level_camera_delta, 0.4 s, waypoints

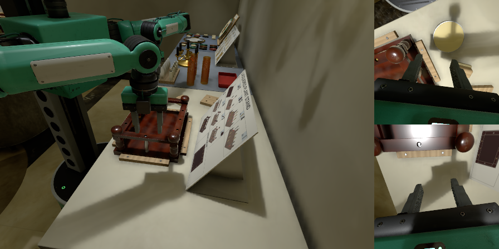R -93 333 435, 1 100 0, 100 -1 2, 53. L -146 362 883, 0 100 0, 62 1 79, 53. Base. Camera 514, 3 58 81, 100 -5 0

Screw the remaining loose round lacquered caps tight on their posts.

R456492464500505500500 L535499570501467501500 B500500500
